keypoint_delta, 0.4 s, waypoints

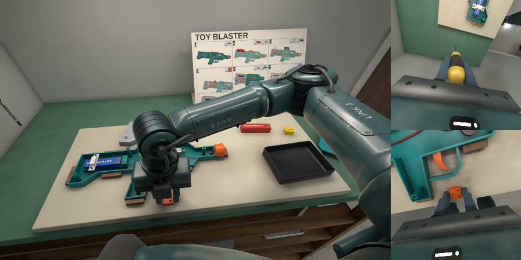R -66 421 216, 0 100 0, 99 0 12, 31. L -443 158 353, 0 100 1, 12 0 -99, 29. Base. Head -19 43. Camera 458, 0 68 73, 100 0 0

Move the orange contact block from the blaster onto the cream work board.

R500495500493500499508499501 L500499500497501528504501472 B500500500
